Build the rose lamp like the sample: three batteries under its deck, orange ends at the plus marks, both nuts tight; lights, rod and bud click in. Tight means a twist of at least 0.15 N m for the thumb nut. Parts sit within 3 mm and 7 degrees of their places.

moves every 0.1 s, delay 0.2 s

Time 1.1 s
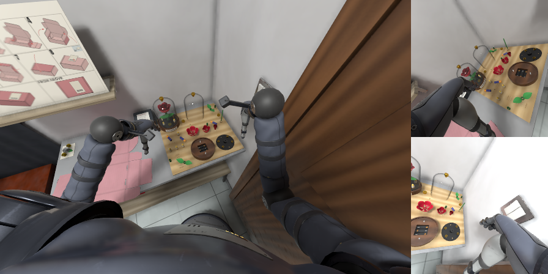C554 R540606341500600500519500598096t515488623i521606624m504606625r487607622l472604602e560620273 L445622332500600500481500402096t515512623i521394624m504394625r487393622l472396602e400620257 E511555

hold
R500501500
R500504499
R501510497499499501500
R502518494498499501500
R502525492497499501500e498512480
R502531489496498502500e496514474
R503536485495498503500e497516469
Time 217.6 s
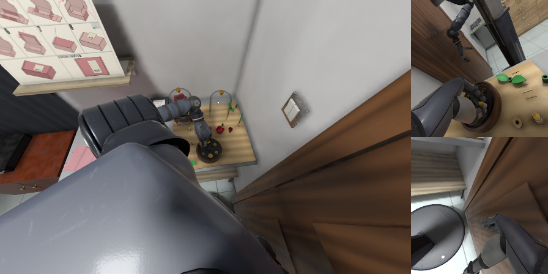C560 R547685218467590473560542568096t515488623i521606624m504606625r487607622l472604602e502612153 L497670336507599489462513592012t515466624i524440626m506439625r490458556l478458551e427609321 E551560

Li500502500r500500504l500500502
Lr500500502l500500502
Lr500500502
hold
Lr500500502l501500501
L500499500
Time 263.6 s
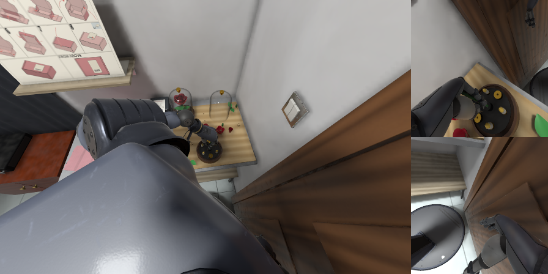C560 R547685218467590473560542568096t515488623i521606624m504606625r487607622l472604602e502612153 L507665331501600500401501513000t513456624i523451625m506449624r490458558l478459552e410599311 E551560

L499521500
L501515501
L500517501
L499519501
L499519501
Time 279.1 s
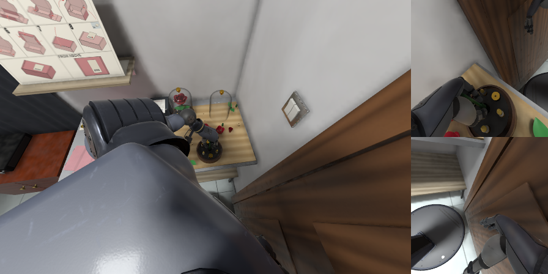C560 R547685218467590473560542568096t515488623i521606624m504606625r487607622l472604602e502612153 L508668330499599489401500513007t515469624i515437625m507457573r490460565l479462558e418612300 E551560

L500456501t500503500i500497500l500499501e494491510
L500447500500503500500e495489516
L497447499500508500500e496485523
L487468493499521500500e493481523
L476494487499533501500e491481518
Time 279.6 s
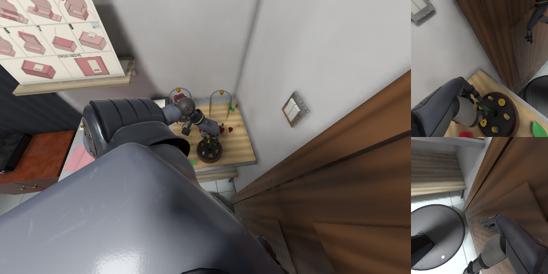C560 R547685218467590473560542568096t515488623i521606624m504606625r487607622l472604602e502612153 L508649330499599490401500515010t515471624i515436625m507457574r490460566l479461559e416608305 E551560

L471515485500538500500
L471526485499539500500
L473531485499539500500
L474533486500539500500
L475534487500539500500
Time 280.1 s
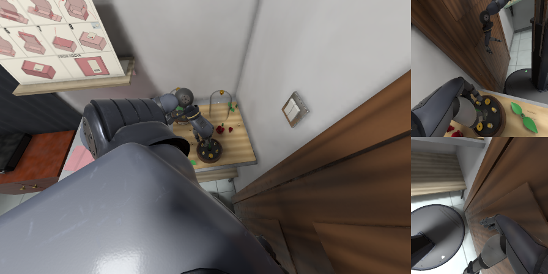C560 R547685218467590473560542568096t515488623i521606624m504606625r487607622l472604602e502612153 L496647324493599492425500566011t515472624i515435625m507457574r490460566l479461559e412599314 E551560

L476533487500539500500e510502513
L480531489500535500500
L484527491500530500500
L489521494500521500500
L495514497500513500500
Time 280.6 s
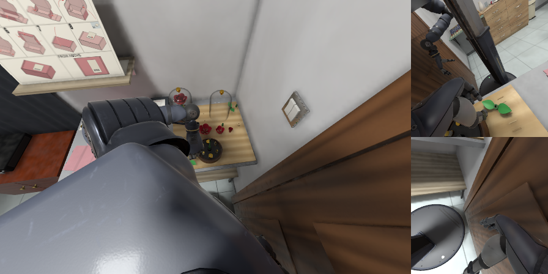C560 R547684218467590473560542568096t515488623i521606624m504606625r487607622l472604602e502612153 L482665317490599498487500599011t515472624i515435625m507457574r490460566l479461559e416598321 E551560

L499507499500506500500
L500502499
hold
hold
L500500500
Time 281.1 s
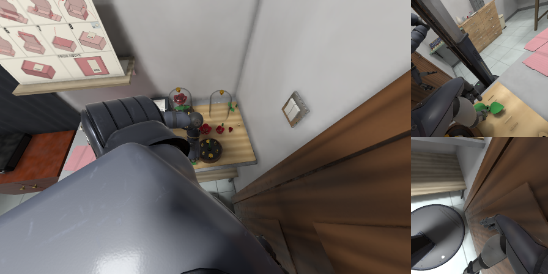C560 R547684218467590473560542568096t515488623i521606624m504606625r487607622l472604602e502612153 L479671315490599501510500600011t515472624i515435625m507457574r490460566l479461559e419600323 E551560

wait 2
L500505500
L500511499
L500514499
L500514499
L500513500
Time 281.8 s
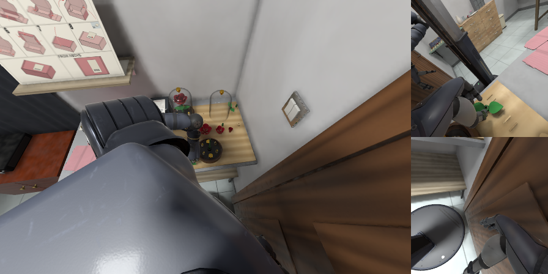C560 R547684218467590473560542568096t515488623i521606624m504606625r487607622l472604602e502612153 L479674315490599501510500600011t515472624i515435625m507457574r490460566l479461559e419601322 E551560

L500511500
L500507500
L500504500
hold
hold
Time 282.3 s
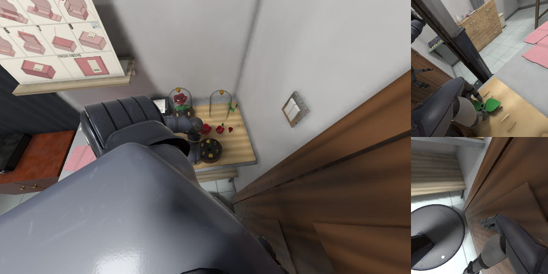C560 R547684218467590473560542568096t515488623i521606624m504606625r487607622l472604602e502612153 L479680315490599501509500600011t515472624i515435625m507457574r490460566l479461559e421604321 E551560

Lt500495500i500503500
Lt500494500i500504500
Li500504500
Lt500495500i500504500
Lt500496500i500504500
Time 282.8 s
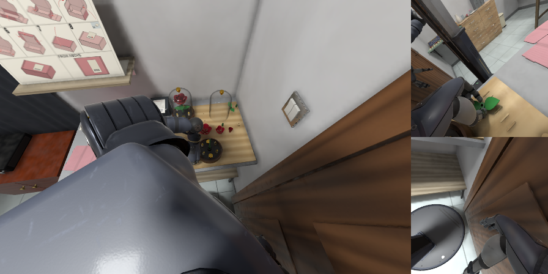C560 R547684218467590473560542568096t515488623i521606624m504606625r487607622l472604602e502612153 L479680315490599501509500600005t515467624i515437625m507457574r490460566l479461559e421604321 E551560

Lt500499500i500501500
Lt501496498i501504498m499500499r500500499l500500499
Lt501495498i501505498m500500497r500500497l500500497
Lt501493498i501506498
Lm500500497r500500497
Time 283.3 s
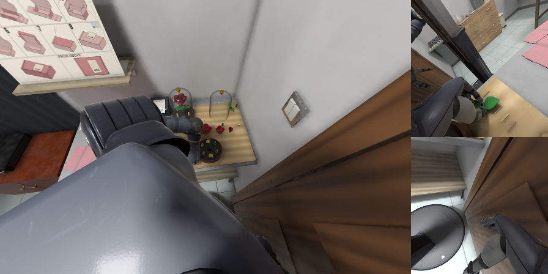C560 R547684218467590473560542568096t515488623i521606624m504606625r487607622l472604602e502612153 L479680315490599501509500600003t515465624i516440625m506457574r490460565l479461559e421604321 E551560

Lt500494499m500500497r500500497l501499498
Lm500500497l501499498
hold
L500499499m500500497r500499498l500499498
L500493499
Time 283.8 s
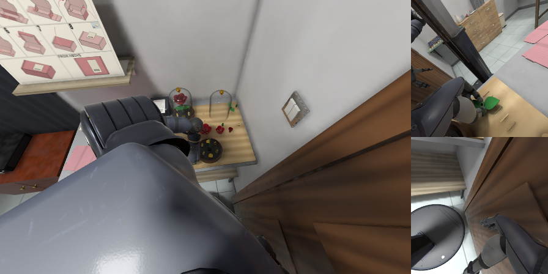C560 R547684218467590473560542568096t515488623i521606624m504606625r487607622l472604602e502612153 L479680315490599501509500600002t515465624i516440625m507457569r490460561l479460555e421604321 E551560

L500485500500499500500
L502475501500495500500e492490502
L504466503500491500500e490487502
L509458506500488500500
L515453509500485501500
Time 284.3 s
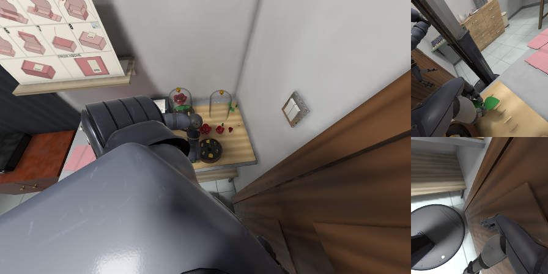C560 R547685218467590473560542568096t515488623i521606624m504606625r487607622l472604602e502612153 L480672315490599500504500600002t515465625i516440625m507457566r490459559l479459553e419601321 E551560

L523453513500484501500
L530456516500484500500
L535462520500484500500
L538469521499485500500
L537478520499487500500
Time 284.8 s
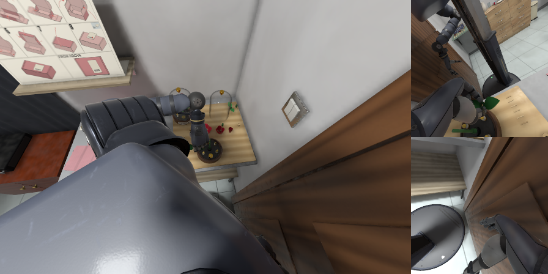C560 R547685218467590473560542568096t515488623i521606624m504606625r487607622l472604602e502612153 L491648322490599498477500597002t515465625i516440625m507457566r490459559l479459553e418596327 E551560

L532488518500488500500
L521499512501492500500
L511506506500496499500
L503506502500498499500
L500502500
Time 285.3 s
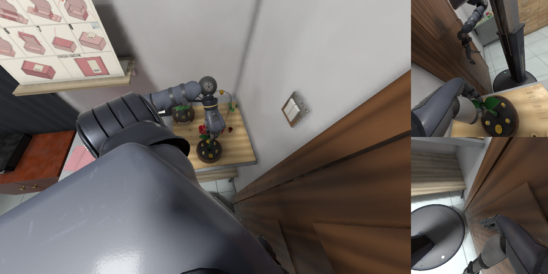C560 R547685218467590473560542568096t515488623i521606624m504606625r487607622l472604602e502612152 L507641330490599495457500590002t515465625i516440625m507457566r490459559l479459553e430601333 E551560

hold
hold
hold
Lt502494498m500499500r500499500
L500500500
hold
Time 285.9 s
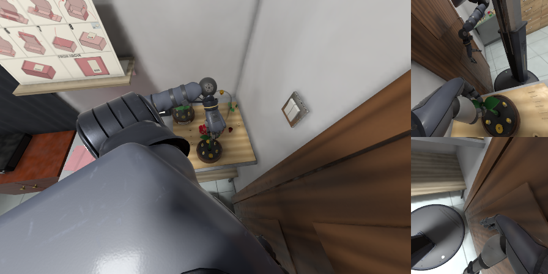C560 R547685218467590473560542568096t515488623i521606624m504606625r487607622l472604602e502612153 L507642331491599495456500590002t515465625i516440625m507457566r490459559l479459553e431601333 E551560

hold
L501500499500498500500
L501501499500496500500
L500503499e499504496
L499504499
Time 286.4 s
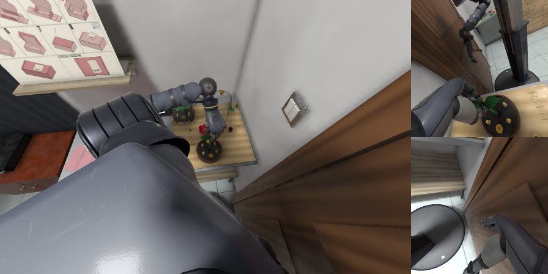C560 R547685218467590473560542568096t515488623i521606624m504606625r487607622l472604602e502612153 L508642330491599495454500589002t516465624i516440625m507456566r490458559l479459553e431602333 E551560

L500504500
L500503500
L500503500
L500504500
L500508500
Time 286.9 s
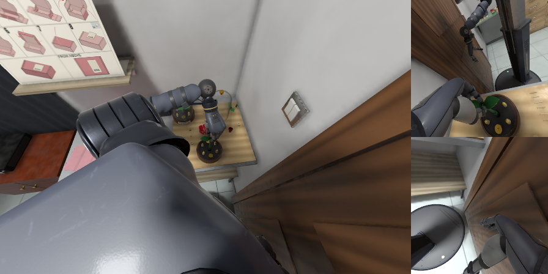C560 R547684218467590473560542568096t515488623i521606624m504606625r487607622l472604602e502612153 L508644330491599495453500588002t516465624i516440625m507456566r490458559l479459553e430603331 E551560

L500512500
L500517500
L500521500t500494498
L500525499
L500527500
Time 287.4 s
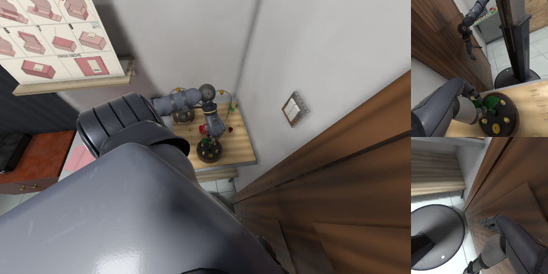C560 R547684218467590473560542568096t515488623i521606624m504606625r487607622l472604602e502612153 L508650330491599495453500588002t516465624i516440625m507456566r490458559l479459553e431604330 E551560

L500524500
L500519500
L500513500501500500500
L500509499
L500505499
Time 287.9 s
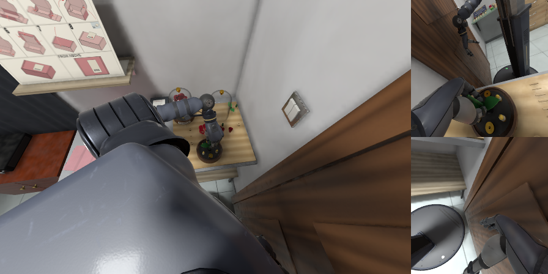C560 R547684218467590473560542568096t515488623i521606624m504606625r487607622l472604602e502612153 L508663330491599495453500588002t515465624i516440625m507456566r490458559l479459553e432608327 E551560

hold
L500500500
hold
Lt500496499i500504499
Lt500499500i500501500
Lt500501500i500499500
Lt500502500i500498500
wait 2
Lt500502500m500500501r500500501l500500501
